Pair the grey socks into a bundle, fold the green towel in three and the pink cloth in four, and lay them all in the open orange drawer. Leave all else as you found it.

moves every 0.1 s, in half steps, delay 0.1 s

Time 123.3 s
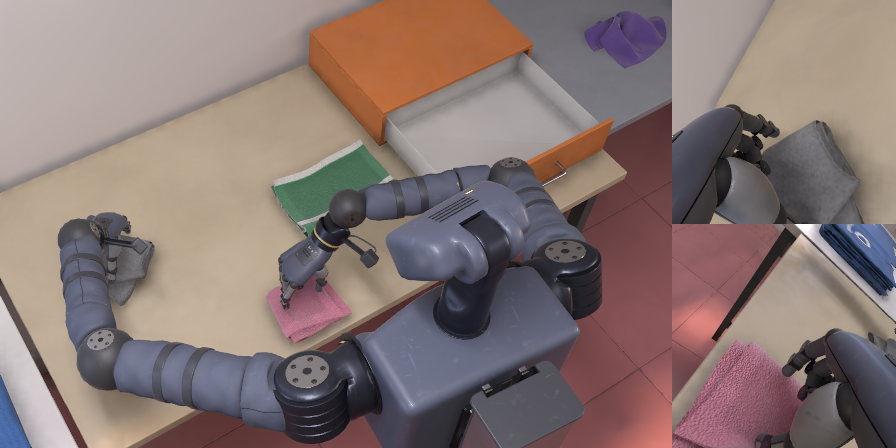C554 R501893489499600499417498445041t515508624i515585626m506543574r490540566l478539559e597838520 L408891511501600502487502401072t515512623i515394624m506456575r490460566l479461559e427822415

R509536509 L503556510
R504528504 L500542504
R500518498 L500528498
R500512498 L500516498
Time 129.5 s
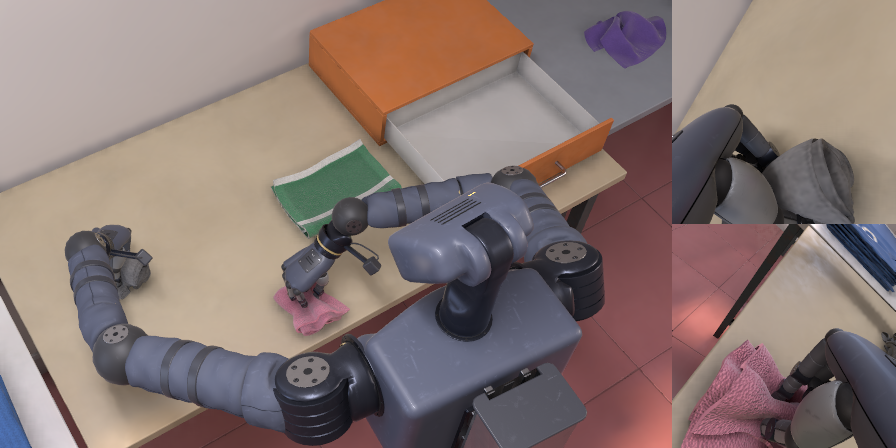C554 R502901490498600499417498444010t515522625i517549625m507545563r490543556l478542551e598842518 L408903512500600500487500401020t514496625i520466618m506456568r490460560l479460554e431828421

Lm500500497l500499498
Lt503470497m500500497
Lt503464494r499499498l500499499
Ll500499499
Lm500500499r500499499
L500516502t504467494r500498499l500499499
Lt504467494
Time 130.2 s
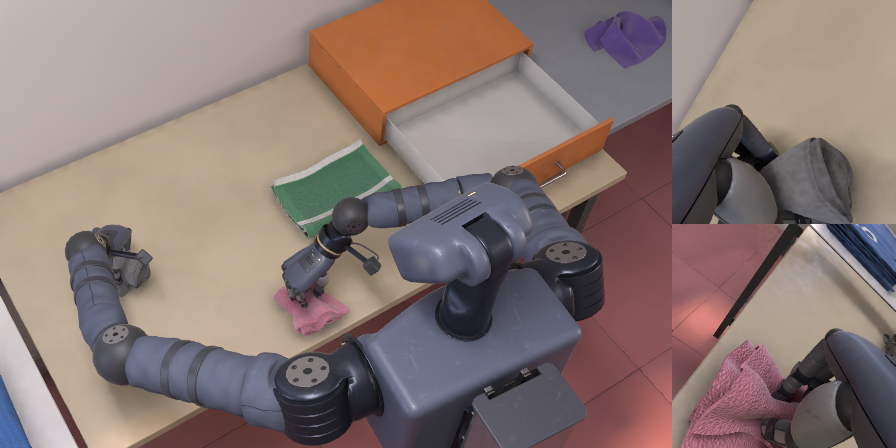C554 R502901490498600499417498444010t515522625i517549625m507545563r490543556l478542551e598842518 L408903512500600501487501401016t513491624i520465619m506455563r490457556l478458551e430828421

hold
hold
Lt504467494
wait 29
R500486502 L500502502
R500458504 L500486502
R497430508500506498500t503537487 L500468502
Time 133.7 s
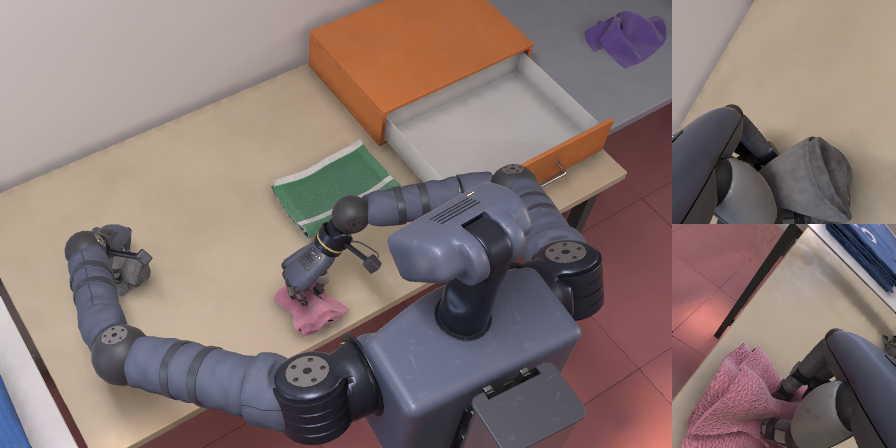C554 R502898491499600499417498444010t515522625i517549625m507545563r490543556l478542551e599841518 L408902512500600501487501401015t513489624i519464620m506455563r490457556l478458551e430828420

R495412513500512500500 L502450500i504516489
R490418523500520500500 L506440495t504469494
R486436536500530500500 L511438493
R481452544500534500500e497468510 L519442488
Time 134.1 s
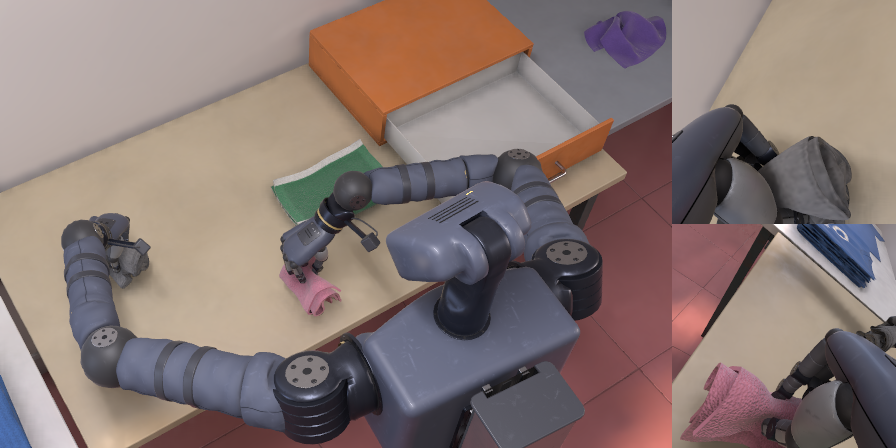C554 R500881495499600499411498454009t514523625i517549625m507545563r490543556l478542551e599834522 L409892512500600502487502401014t513488624i519463620m506455563r490457556l478458551e428824417

R479462547500536498500 L527446485
R481468544500536498500 L536450480e485462469
R480470542502536500500 L540454478498500500500
R481470544502534500500 L544456477
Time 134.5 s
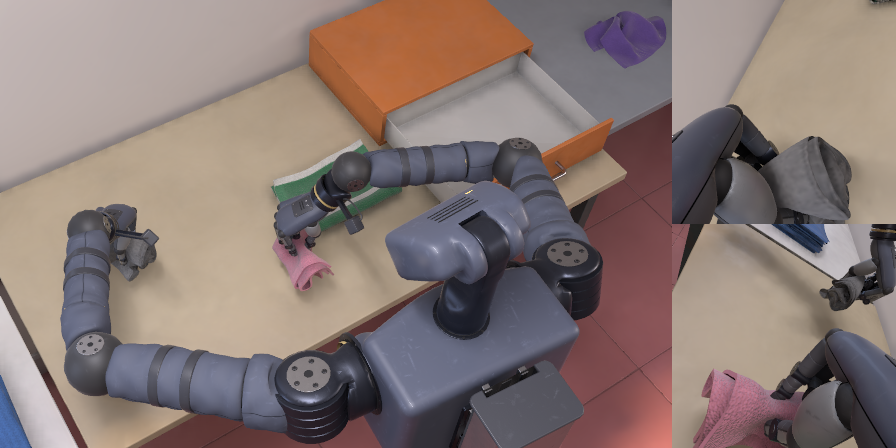C554 R496873505499600499402499480009t511523625i517549625m507545563r490543556l478542551e599828523 L415880509500600502487502401014t513488624i519463620m506455563r490457556l478458551e424816409

R481470544500534500500 L544458477
R481470544500536500500 L542460475
R480468542502536498500 L540460478
R482470542502534498500t509536488 L536464480
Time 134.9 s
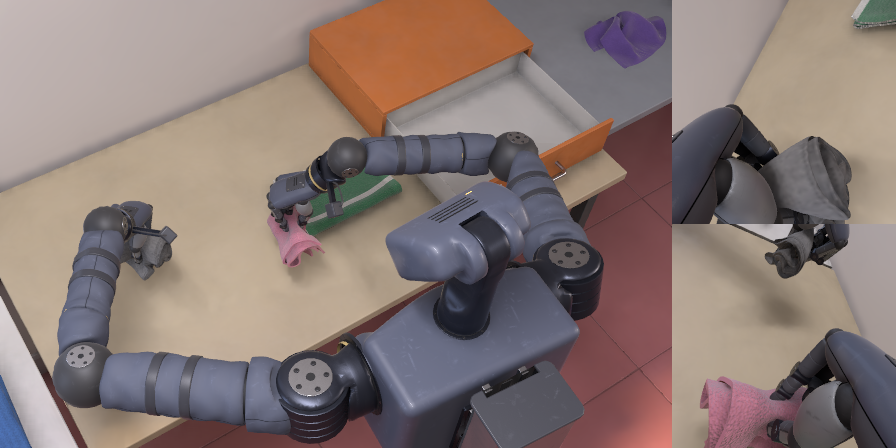C554 R492867514499600499400499506008t509524624i517549625m507545563r490543556l478542551e596825524 L425871504500600501487501401014t513488624i519463620m506455563r490457556l478458551e423810402

R482470542502534500500 L532468482
R484474538500530500500e482476502 L527474485
R485478532500526500500e480480500 L525478487498500500500
R491484525502520498500e484486500 L519482488
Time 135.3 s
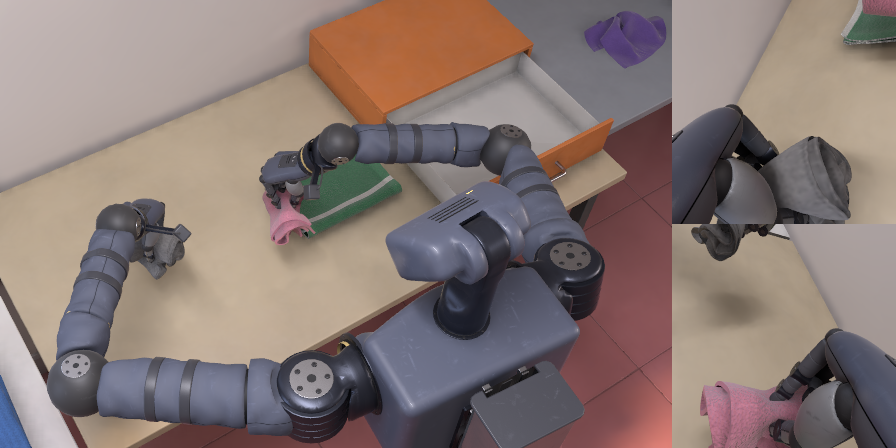C554 R488860523500600500405500530007t507525624i518548625m507545563r490543556l478542551e592821525 L431865500500600501487501401014t513488624i519463620m506455563r490457556l478458551e422807397

R494488517502514498500 L515486492
R497492510 L508492497498502498500
R498498504500502500500
R500500500 L500500500498500500500
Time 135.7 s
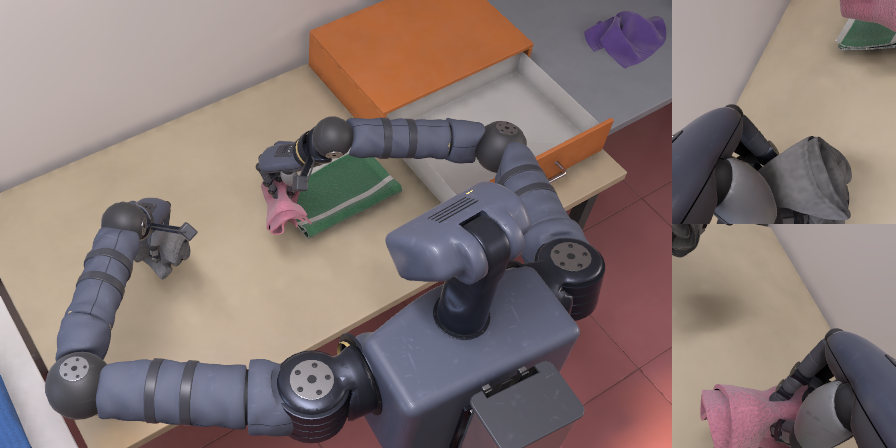C554 R487858526500600500408500538006t506525624i518548625m507545563r490543556l478542551e589818525 L434862499501600500486500401014t513488624i519463620m506455563r490457556l478458551e422806396

hold
hold
hold
B500500498
B500500491
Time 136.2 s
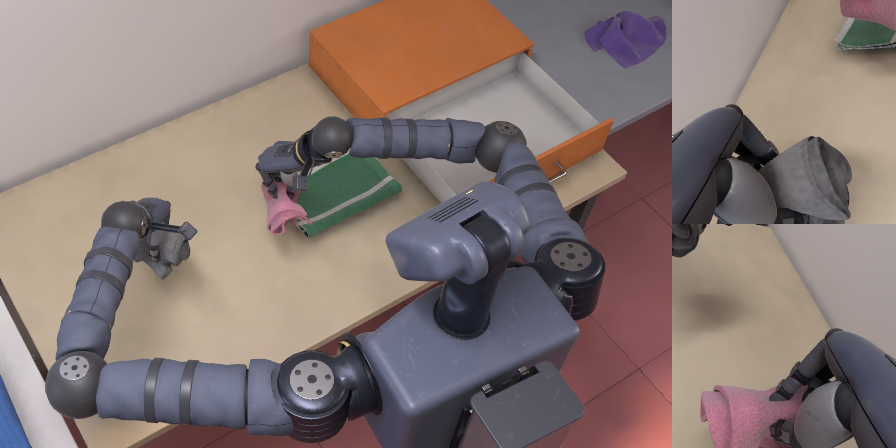C554 R487858526500600500408500538006t506525624i518548625m507545563r490543556l478542551e589818524 L434862498500600500487500401014t513488624i519463620m506455563r490457556l478458551e422806396

B500500479
R502500502t512535488 L504500502 B500500465
R504500504 B500500454
L504500504 B500500444
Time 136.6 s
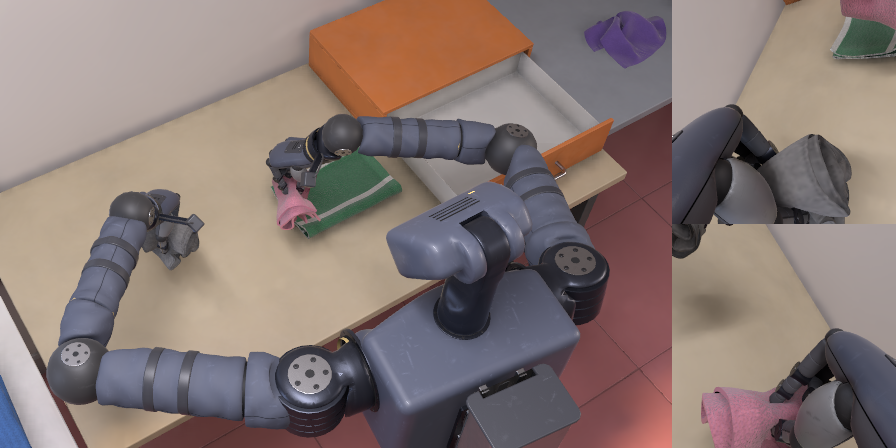C554 R494858530501600500410500543006t505525624i518548625m507545563r490543556l478542551e596818523 L439862505501600500481500402014t513488624i519463620m506455563r490457556l478458551e422806404

R504500502t513536488i506471483 B500500436
B500500430
L502498500 B500500426
B500500424
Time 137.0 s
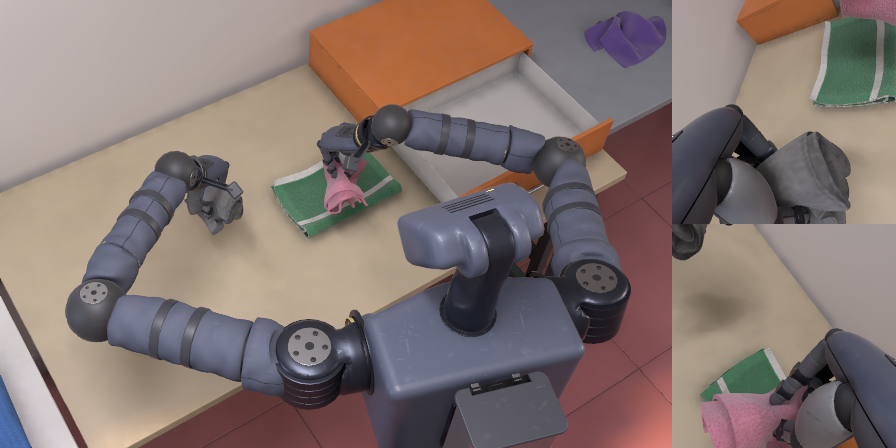C554 R519858541500600500420500559005t504526624i518548624m507545563r490543556l478542551e618819514 L461862527500600500463500407014t514488624i519462620m506455563r490457556l478458551e424806430

Rt514535488 B500500423
L502500500 B500500425
Li504518488 B500500429
B500500435
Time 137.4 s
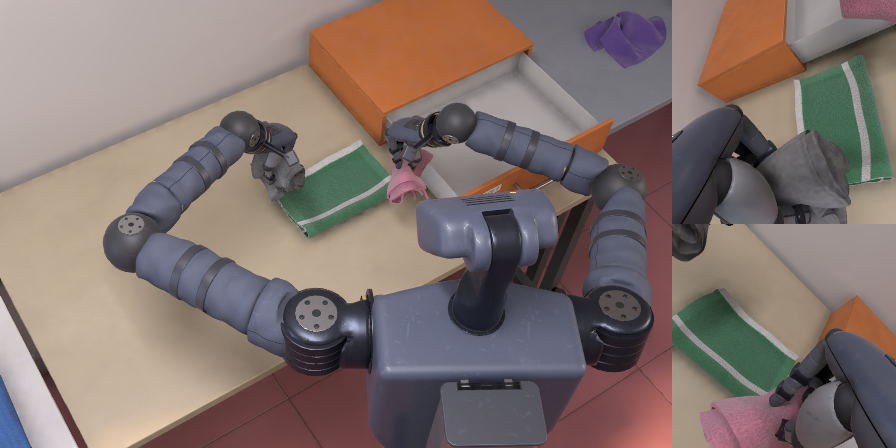C554 R552858547500600500435500576004t502527623i518547624m507545563r490543556l478542551e642819499 L492862547500600500443500418014t515487624i519462621m506455563r490457556l478458551e435806462

Rt516535488 B500500443
L498498498t502470494 B500500453
L496498498 B500500464
B500500476
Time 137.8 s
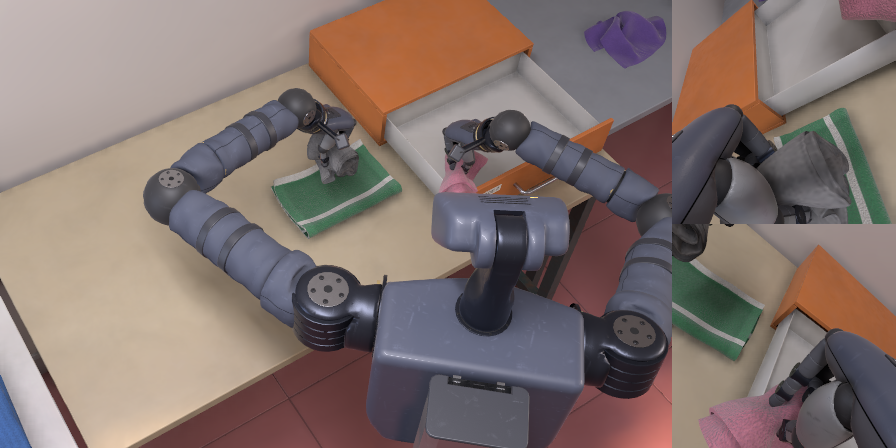C554 R578858547500600500450500586003t501527623i518546624m507545563r490543556l478542551e658819483 L519862557500600499429500429014t516487624i519461621m506455563r490457556l478458551e447806483

R496500498 L496500498 B500500488
R494500501 L496500498 B503500498
B512500503
B524500506
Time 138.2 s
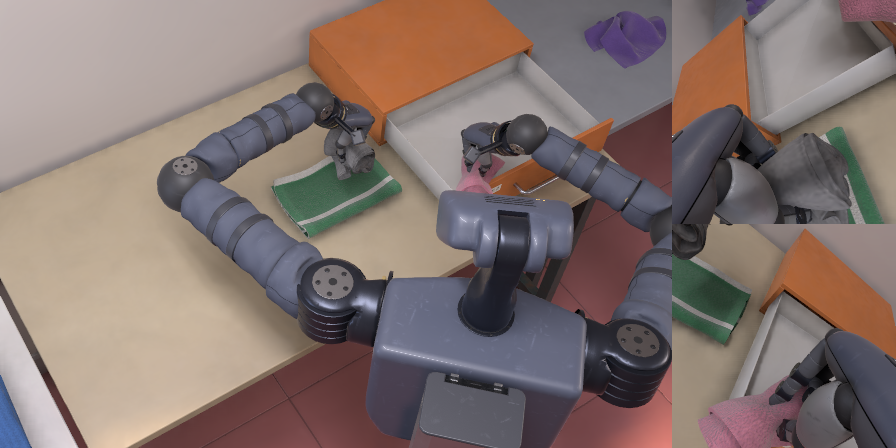C554 R584858546500600500454500589003t501527623i518546624m507545563r490543556l478542551e661819479 L525862559500600500426500432013t516487624i519461621m506455563r490457556l478458551e450806488

B536500508
B546500510
B554500511
R500500502 B560501512
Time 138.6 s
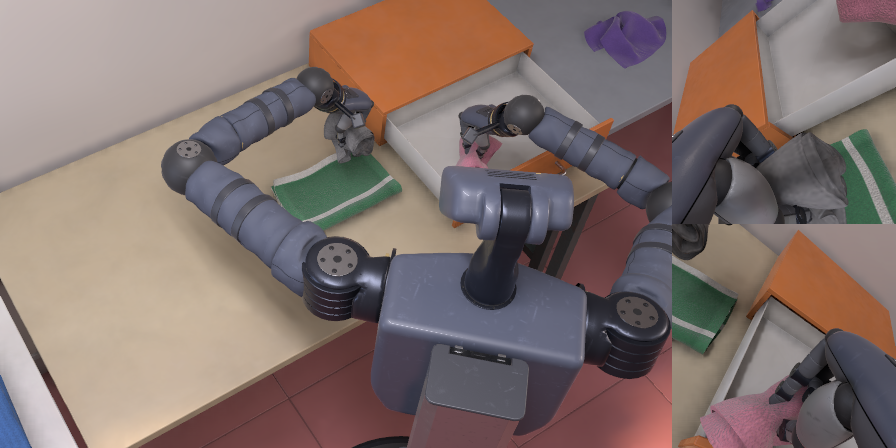C554 R584858561500600500452500588003t501527623i518546624m507545563r490543556l478542551e663819495 L525862572500600500427500431013t516487624i519461621m506455563r490457556l478458551e452806500

B563501513
R500500500 B565501512
B565501510
B562501510
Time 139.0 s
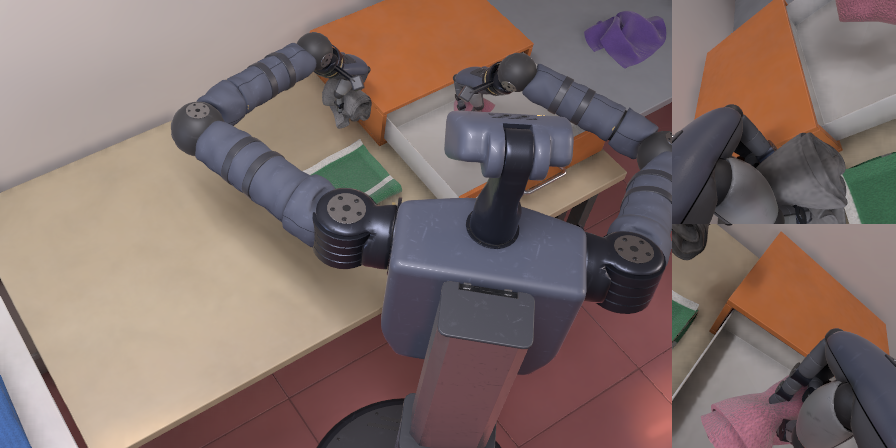C554 R583858588500600500449500586003t501527623i518546624m507545563r490543556l478542551e664819525 L524862598500600500430500429013t516487624i519461621m506455563r490457556l478458551e454806522

B557500510
B550500509
B542500508
B532500507
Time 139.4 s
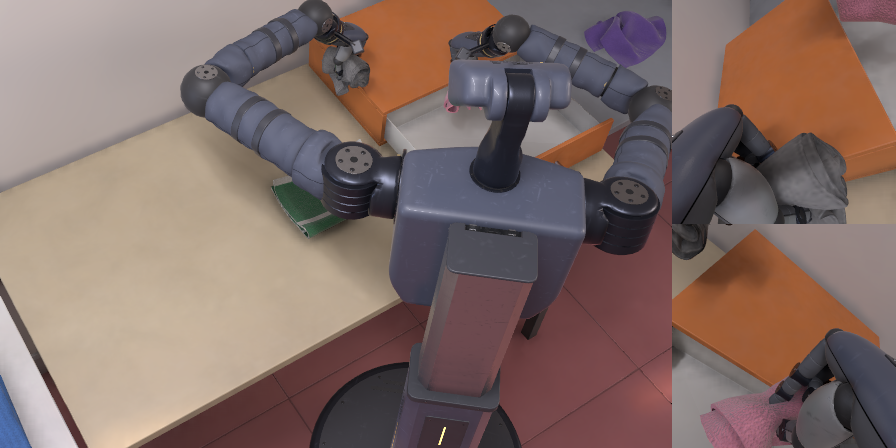C554 R583859614500600499447501585003t501527623i518546624m507545563r490543556l478542551e666819553 L524863622500600499432500427013t516487624i519461621m506455563r490457556l478458551e455806544

B521500504
hold
hold
hold
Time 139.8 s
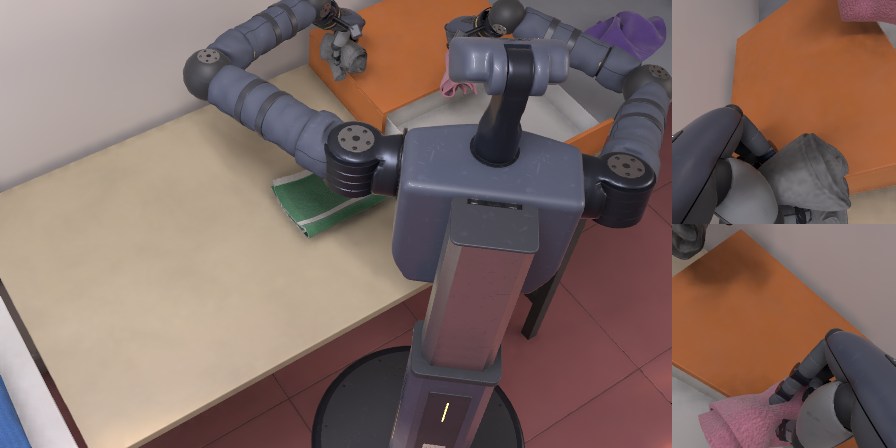C554 R582859624500600499445501584004t501527623i518546624m507545563r490543556l478542551e666819564 L523863631500600499433499426013t516487624i519461621m506455563r490457556l478458551e455806552

hold
hold
hold
hold
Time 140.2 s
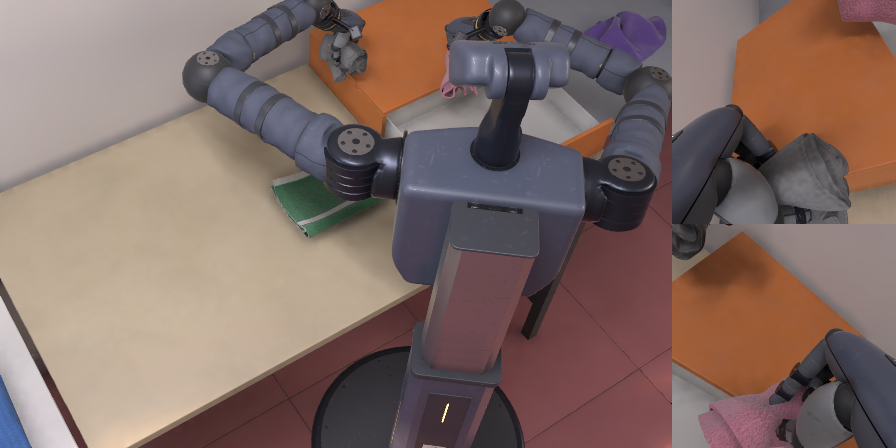C554 R582858622500600500445500584004t501527623i518546624m507545563r490543556l478542551e666819563 L523862630500600500433500426013t516487624i519461621m506455563r490457556l478458551e455806552

hold
R523498491 L524498495500504500500
R551498487 L552498494500506500500
R576498482 L578498492500510502500
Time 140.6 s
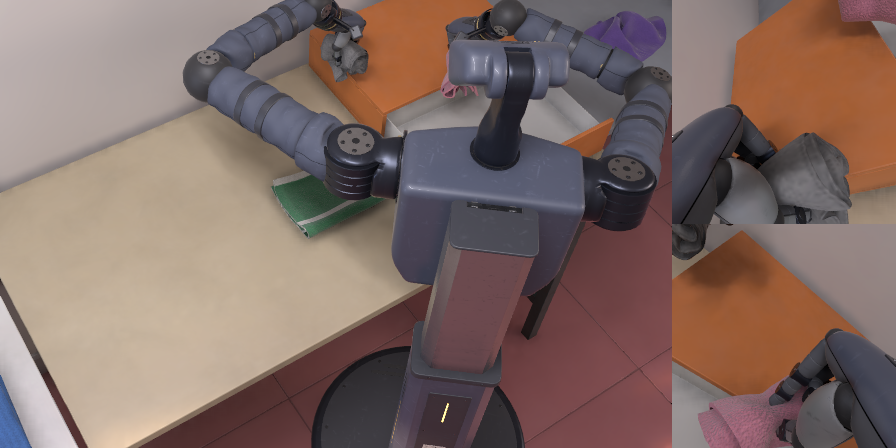C554 R584858622501600500445500584004t501527623i518546624m507545563r490543556l478542551e667819563 L524862629500600500432500426013t516487624i519461621m506455563r490457556l478458551e456806553

R590496478 L591498490500512502500
R596496476500500500500 L597498488500512500500e543496546
R594496474500502500500 L597496488500512500500e547496545
R594496474 L597496490500514500500e551494547
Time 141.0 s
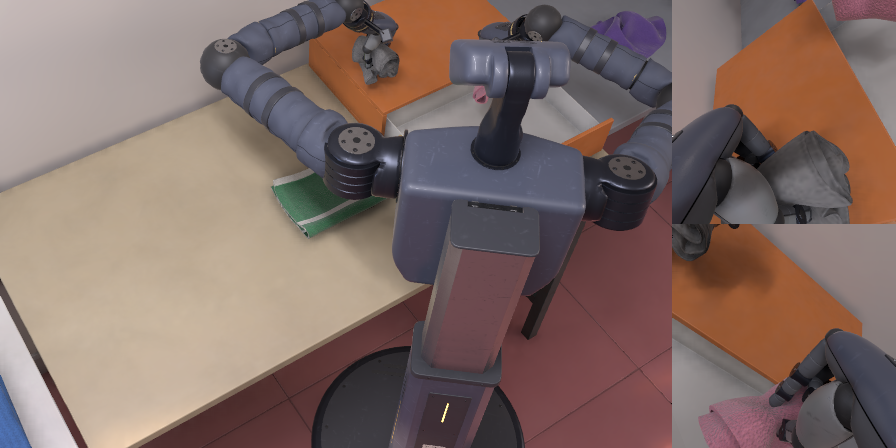C554 R602858618500600500446500584004t501527623i518546624m507545563r490543556l478542551e682819553 L543862628500600500427500432013t516487624i519461621m506455563r490457556l478458551e463806561

R596498476e564490439 L597498490500514500500
R598498475e563484433 L595496490500514500500
R596498476e555490432 L593496490500512500500
R590516476500500500500e547500433 L581498489502510500500
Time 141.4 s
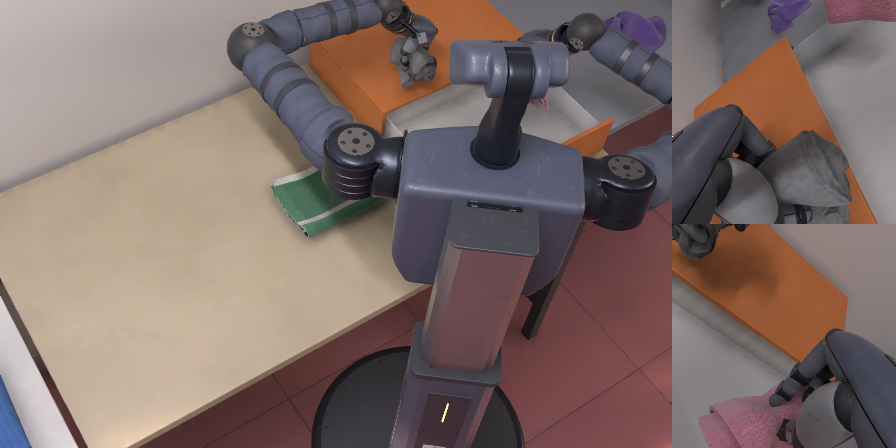C554 R623857612500600500446500584003t501527623i518546624m507545563r490543556l478542551e697817540 L564861625500600500420500440013t516486624i519461621m506455563r490457556l478458551e476805571

R578536480 L569498491502510500500
R551566487 L552500494500508500500
R524586495 L538500496
R506596499 L520500498500502498500
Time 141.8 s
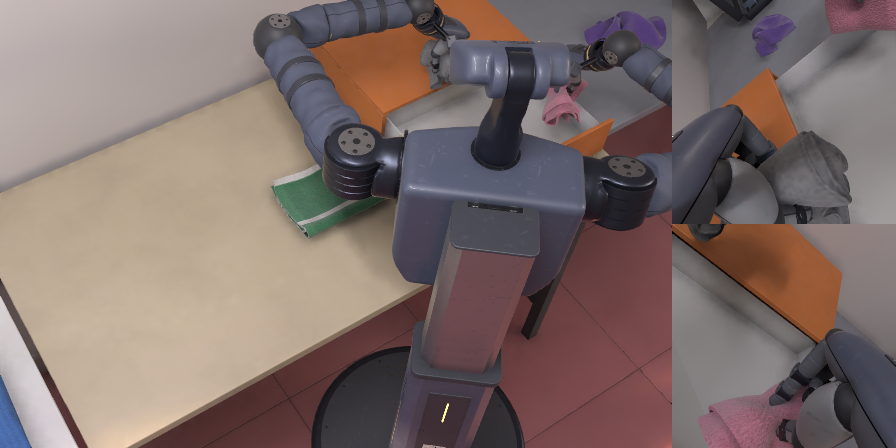C554 R639865608500600501447499585003t501527623i518546624m507545563r490543556l478542551e705819527 L580861623499600500416500445013t517486624i519461621m506455563r490457556l478458551e487805577

R500594498
R501584494
R505570491
R505554489
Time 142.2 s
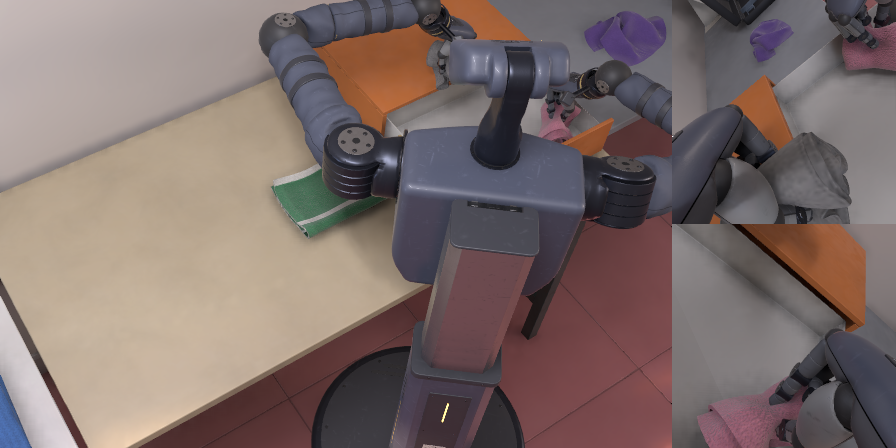C554 R640885607500600500447500584003t501527623i518546624m507545563r490543556l478542551e704826526 L582861623500600500416500446013t517486624i519461621m506455563r490457556l478458551e489806578

R505538491e500506496
R504520496
hold
hold
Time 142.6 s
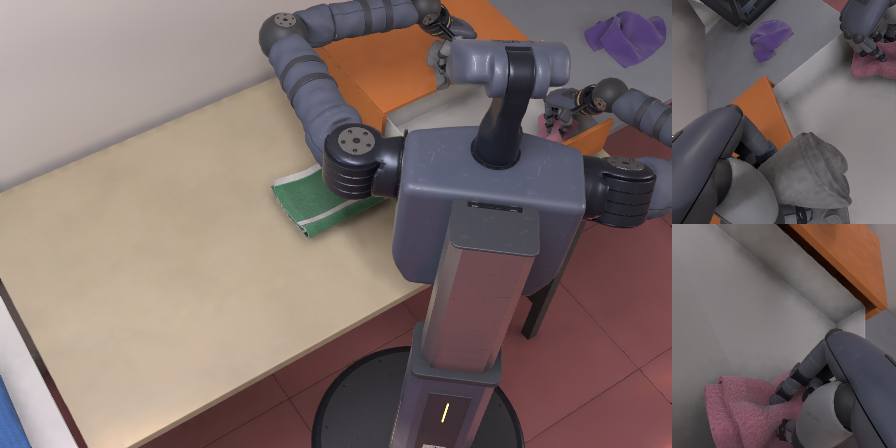C554 R641893606500600500447500585003t501527623i518546624m507545563r490543556l478542551e704828524 L582861623500600500416501446013t517486624i519461621m506455563r490457556l478458551e488805578

hold
R500500500t516534490
R500498500t514521496i502489494m500500503r500499502l500499501
R500494498t513495502i498519503m500499506r500499504l501498505
R500494498t514476502i498538503m500499510r500497507
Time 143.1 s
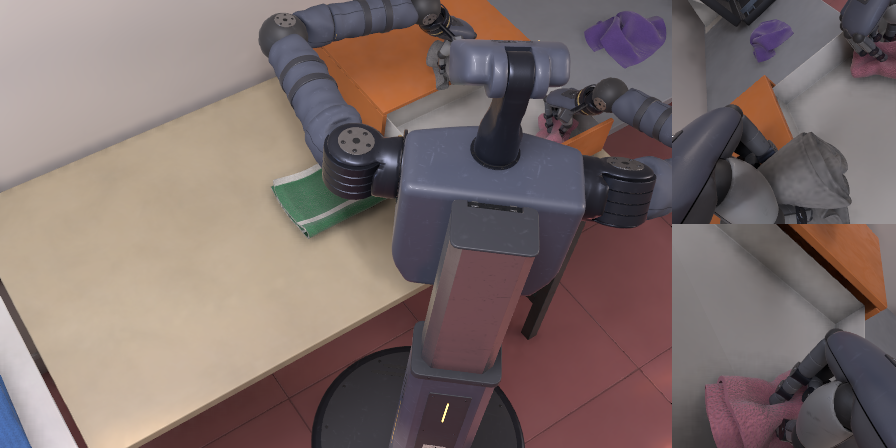C554 R641893606500600500447500585004t501527623i518548624m507545564r490542557l478541552e704828524 L582861623500600500416501446013t517486624i519461621m506455563r490457556l478458551e488805578

R500494500500502500500t515473501i498542500m500499508r500498507l501499506
R500494502t509475498i499535496m500499504r500499505l500499504
Rt502491498i499514497m499500502r500500502
R500498500t499499500i500502500r500500502l500500502
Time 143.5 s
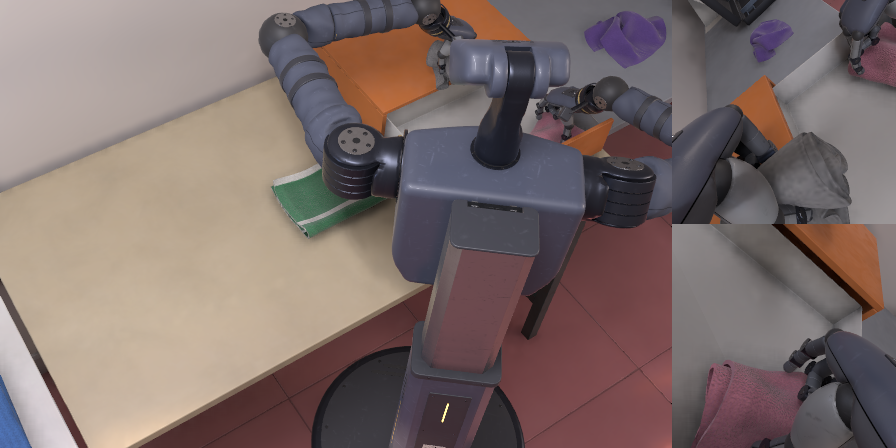C554 R641892606500600500447500585054t517499624i515594625m507543573r490540565l479539558e704828524 L582861623500600500416500446013t517486624i519461621m506455563r490457556l478458551e488805578

Rt498503500
Rt499503501
R498498500500498500500t500505500i500494500
R493486507500490500500t500512500i500488500 L500500500
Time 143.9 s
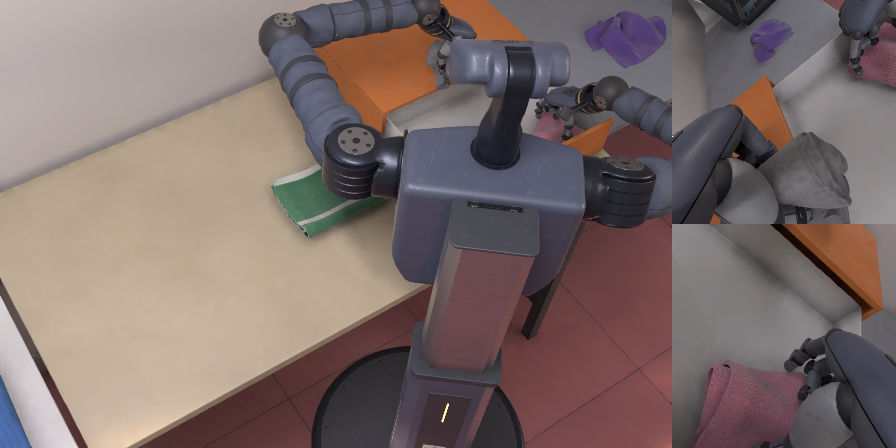C554 R641892606500600500447500585051t515502624i515592625m506543574r490540566l479539560e704828524 L582861623500600500416501446013t517486624i519461621m506455563r490457556l478458551e488805578

R486476516500482500500t500512500i500488500
R482480520502478502500t500505500i500496500r500500499l500500499
R482492518502478502500t501513499i501487499m501500498r500500498l500500498
R485498514500482502500t500499500i500498500m501500500r500501500l501500500
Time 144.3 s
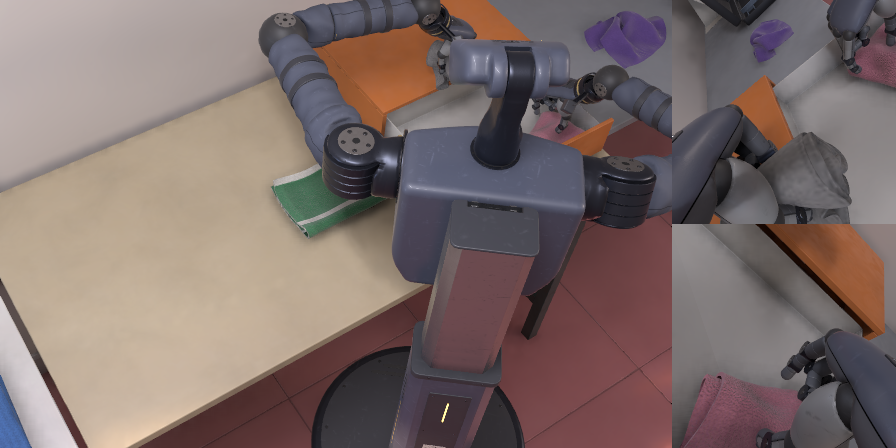C554 R638888609499600501436499577035t515512624i515581625m506543574r490540566l478539559e702827527 L582861623500600500416501446013t517486624i519461621m506455563r490457556l478458551e488805578

R487500511500486502500t500509499i501489499m500500499r500501499l501500499
R493500507502492500500t499497500i499505500m500500501r500500501l500500501
R498500500
Rm500500501l500500501
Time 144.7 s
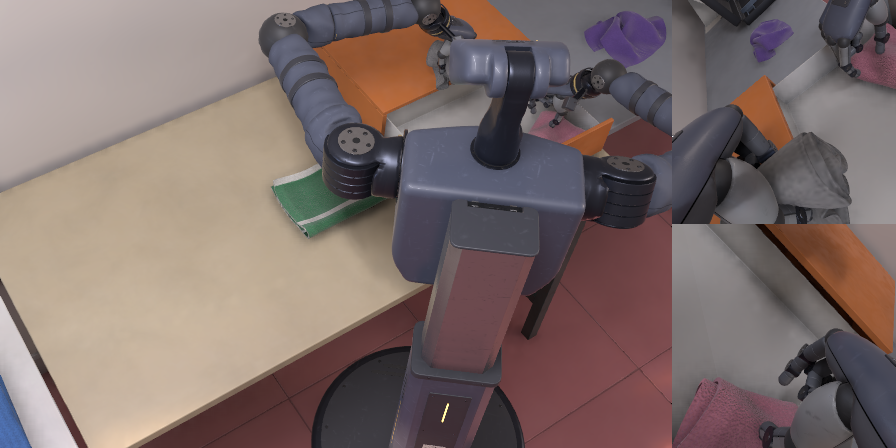C554 R636888611499600502430498571027t515517624i515575625m506543573r490540565l479539559e700828530 L582861623500600500416500446013t517486624i519461621m506455563r490457556l478458551e489805578

hold
R500500500
R500508500
R500524500
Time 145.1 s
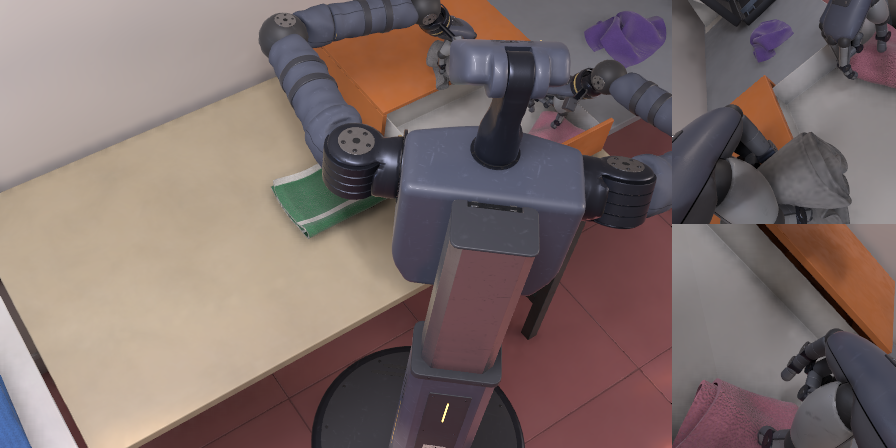C554 R636888611499600502430498571031t515515624i515579625m506543574r490540566l479539560e701828530 L582861623500600500416501446013t517486624i519461621m506455563r490457556l478458551e489805578

R500534500
R500532500
R500524500
R500516498
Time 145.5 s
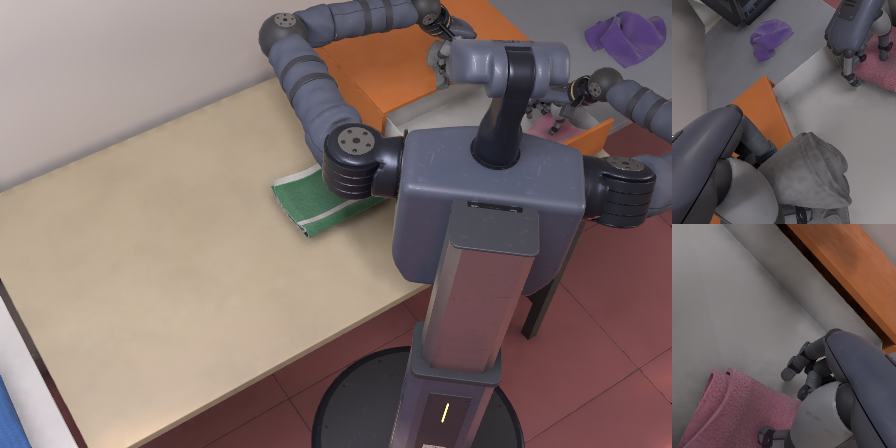C554 R636894611499600502430498571031t515515624i515579625m506543574r490540566l479539560e699830531 L582861623500600500416501446013t517486624i519461621m506455563r490457556l478458551e489805578

R500512498
Rt501498501
hold
hold
R502508498t500504500i500495500
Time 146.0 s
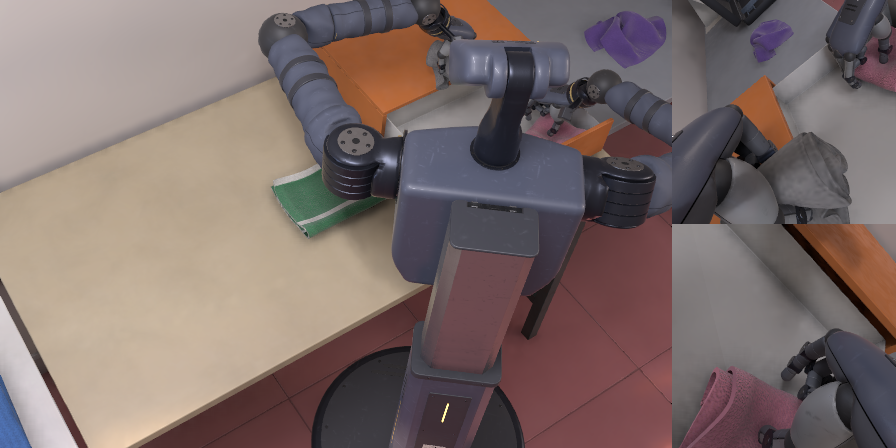C554 R636895611499600502430498571031t515516624i515579625m506543574r490540566l479539560e699831531 L582861623500600500416501446013t517486624i519461621m506455563r490457556l478458551e489805578

hold
Rt500504500i500495500
Rt500504500i500496500
Rt500504500i500496500
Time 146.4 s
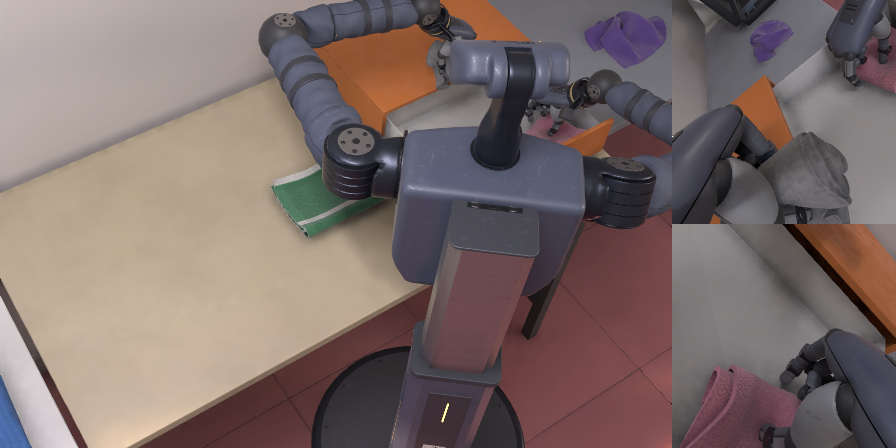C554 R636895611499600502430498571026t515518624i515574625m506543574r490540566l479539560e699831531 L582861623500600500416501446013t517486624i519461621m506455563r490457556l478458551e489805578

Rt500504500i500496500
Rt500504500i500496500
Rt500505500i500496500
R500506500i500496500
